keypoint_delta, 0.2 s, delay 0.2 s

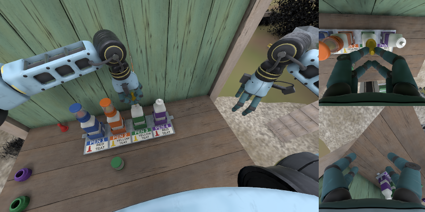R 328 374 305, -1 100 0, -49 0 -87, 67, tips 19 -42 131, 19 42 131, -19 42 131, -19 -42 131. L -107 369 327, 8 99 11, 97 -11 24, 8, tips 18 12 130, 19 -12 130, -19 -6 131, -19 6 130. Base. Camera 614, 0 79 61, 100 0 0

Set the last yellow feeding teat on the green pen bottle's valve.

R500500500502500504498500496t500499500i500500500m500500500r500500500 L506510497482503499496500502t500495498i500510496m500509496r500492496 B500500500
